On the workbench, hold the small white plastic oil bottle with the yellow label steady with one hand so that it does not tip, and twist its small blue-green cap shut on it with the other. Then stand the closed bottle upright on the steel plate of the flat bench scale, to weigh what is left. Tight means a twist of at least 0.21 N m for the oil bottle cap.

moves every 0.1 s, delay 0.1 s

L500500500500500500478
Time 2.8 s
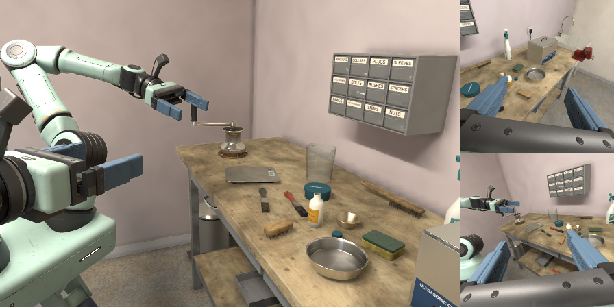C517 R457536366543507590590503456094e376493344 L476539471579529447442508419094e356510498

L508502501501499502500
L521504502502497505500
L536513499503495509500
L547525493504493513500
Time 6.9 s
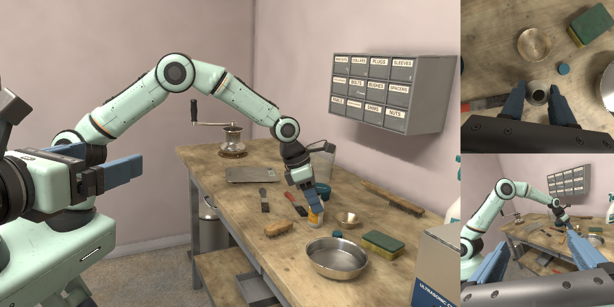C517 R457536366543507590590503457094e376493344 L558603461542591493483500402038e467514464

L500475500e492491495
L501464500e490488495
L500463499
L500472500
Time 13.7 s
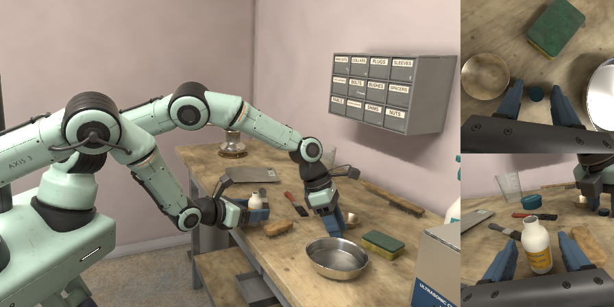C517 R519605465578524558560500420066e439532400 L569614445540590482458500409046e477532449

L500500500
R500500500500500500495 L500500500500500500497
hold
L500500500500500500496
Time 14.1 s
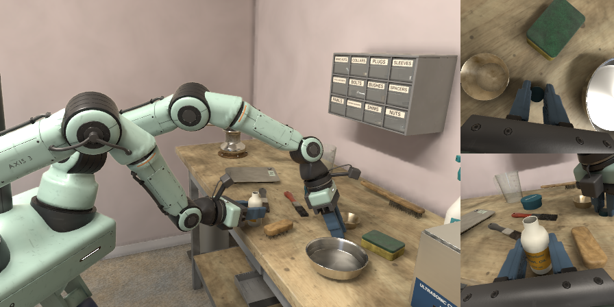C517 R519605465578524558560500420037e439532400 L569614445539590481458499409023e477533449

L499498501
L494486503
L488473506
L484462508
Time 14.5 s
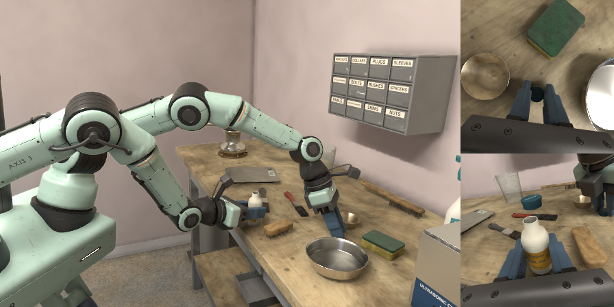C517 R519605465578524558560500420037e439532400 L568612445539590481458499409023e476530449

L483461509
L487471506
hold
hold
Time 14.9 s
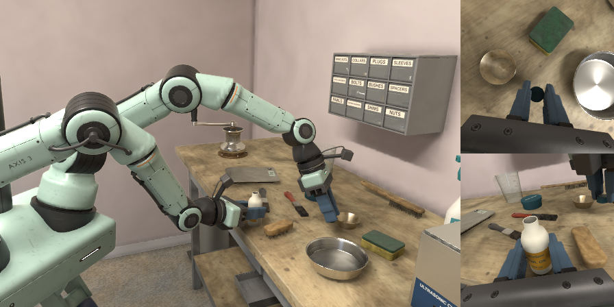C517 R519605465578524558560500420037e439532400 L564601447539590481458499409023e471521450

hold
hold
L491491503500501500500
L481482507
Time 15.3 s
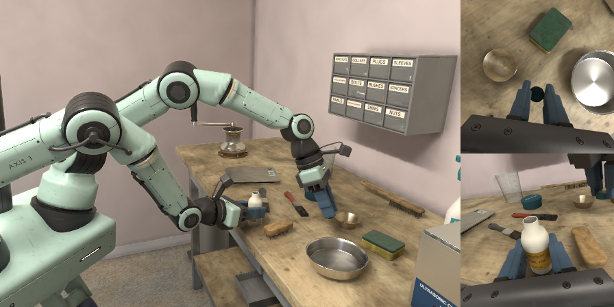C517 R519605465578524558560500420037e439532400 L563600448539590481458499409023e470520451

L467469512
L456462516500502500500
L446461519
L439465521500502501500
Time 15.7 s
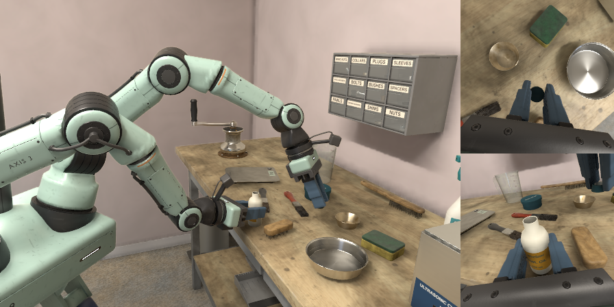C517 R519605465578524558560500420037e439532400 L553591451540590481456500410023e460506455

L433473523500502501500
L431481524500502501500
L433492523500502501500
L439503521500502501500
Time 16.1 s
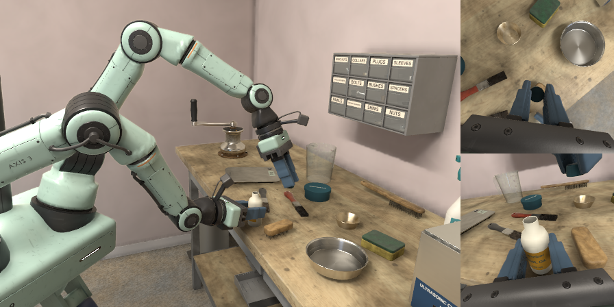C517 R519605465578524558560500420037e439532400 L533582458539590480455500411023e442493468

L453515515
L469521510
L483517505500501500500
R500500499
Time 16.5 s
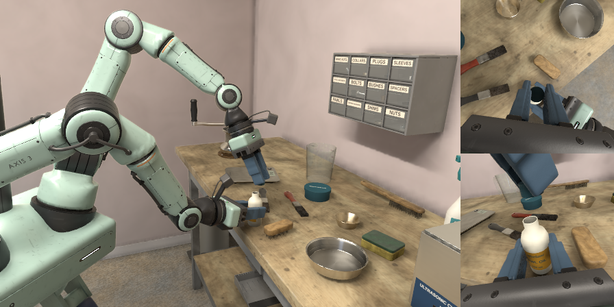C517 R519605465578524558560500420037e439532400 L519586462538590479453500411023e434492480

hold
hold
R500500500 L500501500
hold
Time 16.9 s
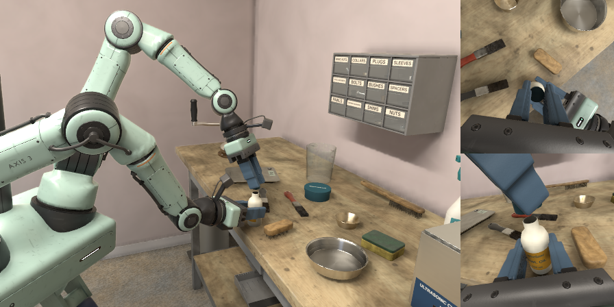C517 R518605465578524558560500420037e439532400 L518587463539590479453500412023e434492481

hold
L500500500
L500500500
L500503499
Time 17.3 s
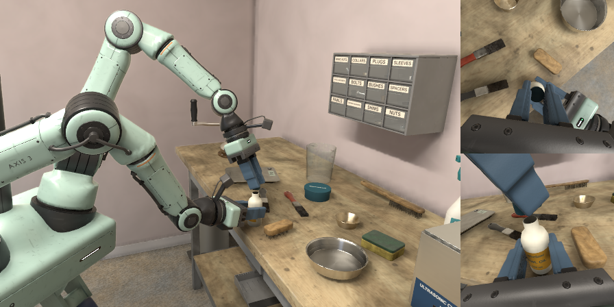C517 R519605465578524558560500420037e439532400 L518587462539590479453500412023e434492481

L500507499
L500511499
L500512500
L501510500
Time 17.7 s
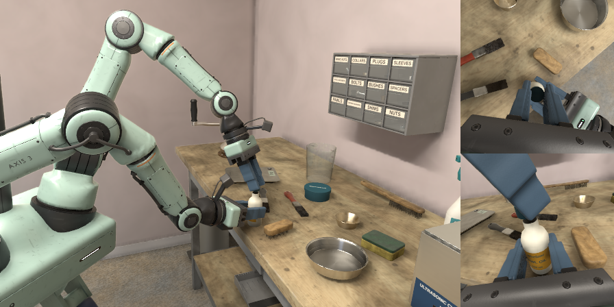C517 R519605465578524558560500420037e439532400 L518590462538590479453500412023e436492478

L501508501
L500505500
L500503500
hold
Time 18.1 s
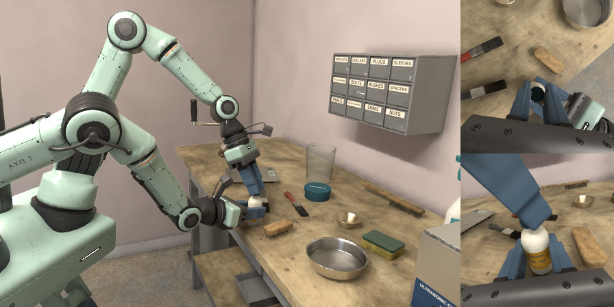C517 R519605465578524558560500420037e439532400 L518592462539590479453500412023e437492476

hold
hold
L500501500501500500513
hold
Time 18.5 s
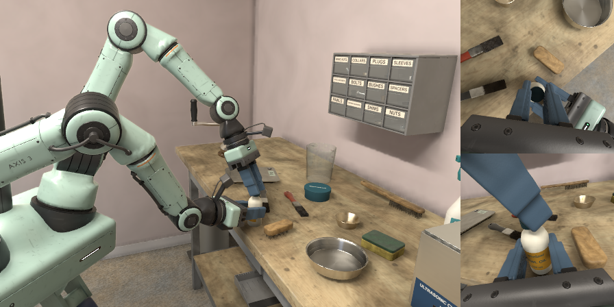C517 R519605465578524558560500420037e439532400 L518592462538590479453499412023e437492475

hold
L500500500
hold
L500500500504502505500
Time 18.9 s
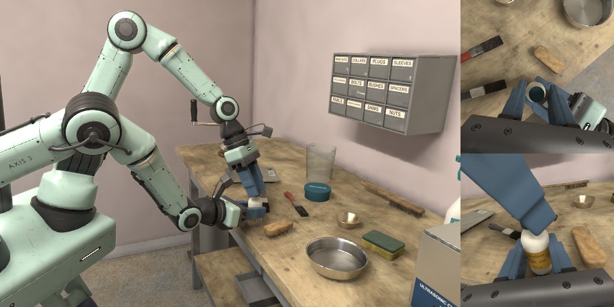C517 R519605465578524558560500420037e439532400 L518592462538590480453500412036e437492475

L499501501508505510500
L498502500511508514500
L498502501512509516500
L497502501512509517500
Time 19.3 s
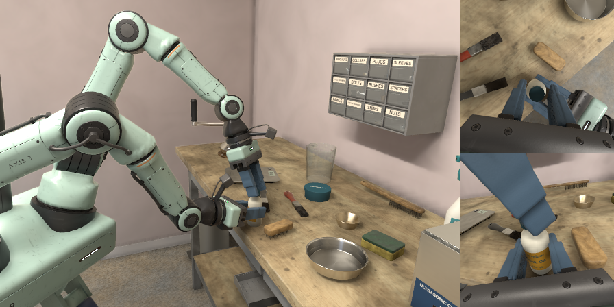C517 R519605465578524558560500420037e439532400 L517593462528595485448502414036e441493467

L497502502512509518500
L497502501512509518500
L497502501511509517500
L498501500508507513500
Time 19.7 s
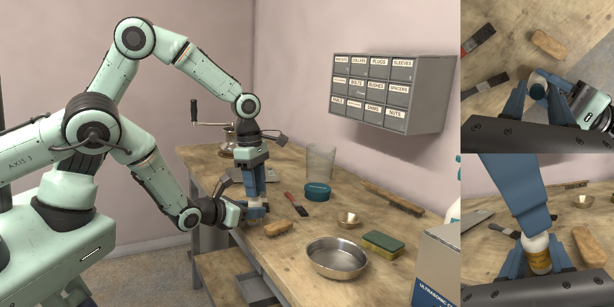C517 R518605465578524558560500420037e439532400 L517593463509599495440501420036e448497457

hold
hold
L500500500500500501485
L500500501500500500500
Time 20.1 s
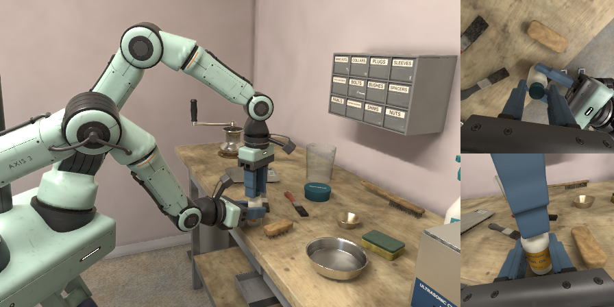C517 R519605465578524558560500420037e439532400 L516593463500600500436500423033e451499454

hold
L500500501500500500496
L500500501500501500500
L500500500500508500500
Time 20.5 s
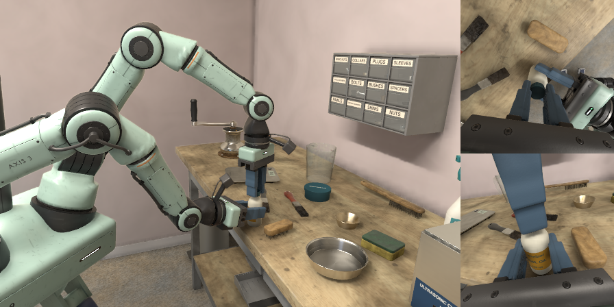C517 R518605465578524558560500420037e439532400 L516593463500600500436500423023e451499454

L500500500500518500500
L500500500500536500500
L500500500500553500500
L500501500500566500500
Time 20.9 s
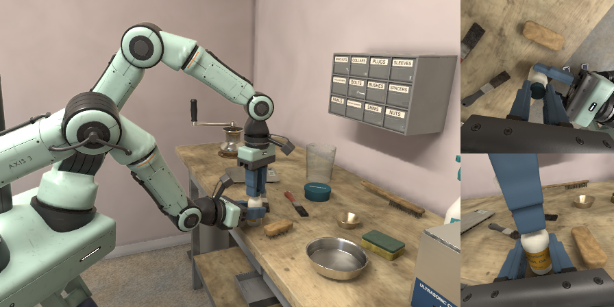C517 R518605465578524558560500420037e439532400 L516593463500600500421500439023e451499456

L500501500500572500500
L500501500500574500500
L500501500500574500500
L500501500500574500500
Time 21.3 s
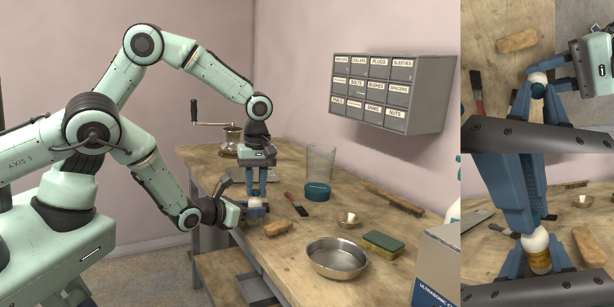C517 R518605465578524558560500420037e439532400 L516593463500600500401500510023e451498462

L500500500500575500500
L500500500500575500500
L500500500500575500500
L500500500500575500500
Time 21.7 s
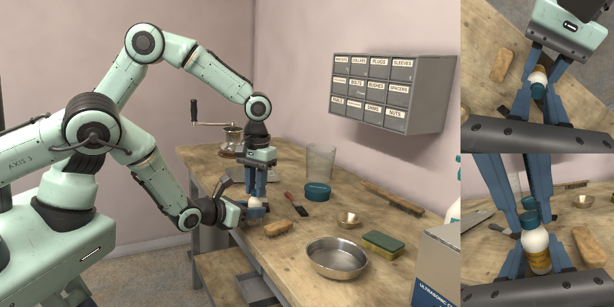C517 R518605465578524558560500420037e439532400 L516593463500600500438500578023e450498466

L500500500500575500500
L500501500500575500500
L500501500501575500500
L500501500501575500500
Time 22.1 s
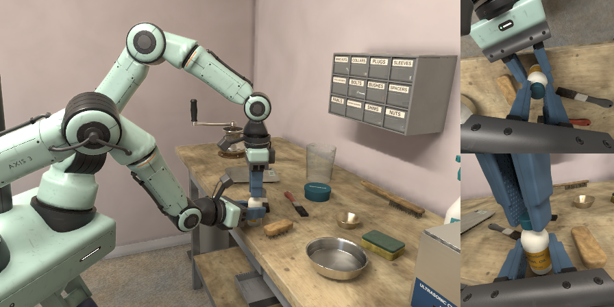C517 R518605465578524558560500420037e439532400 L516594463500600499513501599023e451499469

L500501500501575500500
L500501500500575500500
L500501500500574500500
L500501500500574500500
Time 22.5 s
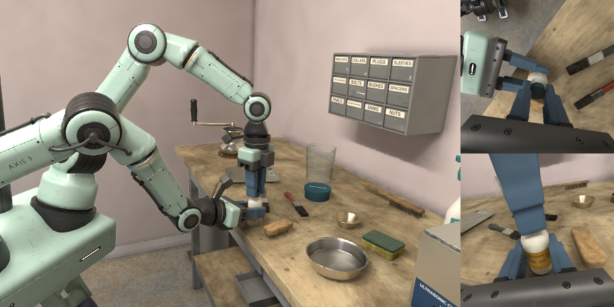C517 R518605465578523558560500420037e439532400 L516594463500600500580500560023e451499471

L500501500501575500500
L500501500500575500500
L500501500500573500500
L500501500500564500500
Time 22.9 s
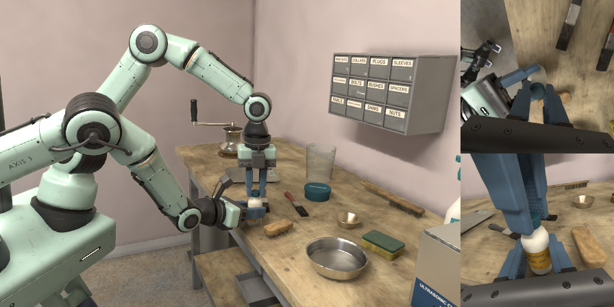C517 R518605465578523558560500420037e439532400 L516594463499600500599501485023e451500473

L500501500500552499500
L500500500500534499500
hold
hold
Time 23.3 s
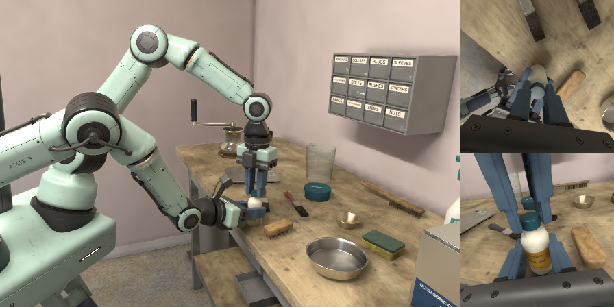C517 R518605465578523558560500420037e439532400 L516594463500600500577500436023e451500474

L500500500
hold
hold
L500500500500500500513
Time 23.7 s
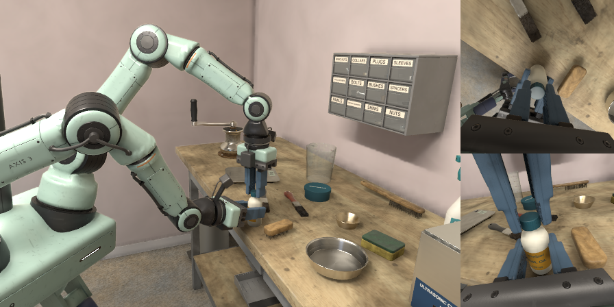C517 R518605465578523558560500420037e439532400 L516594463500600500575500433023e451500474

hold
hold
hold
L500500500500499500500
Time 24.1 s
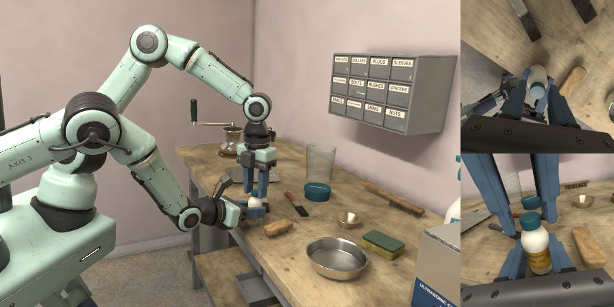C517 R519605465578524558560500420037e439532400 L516594463500600500575500433036e451500474

L500500500500493500500
L500500500500483500500
L500500500501464500500
L500500500501447500500
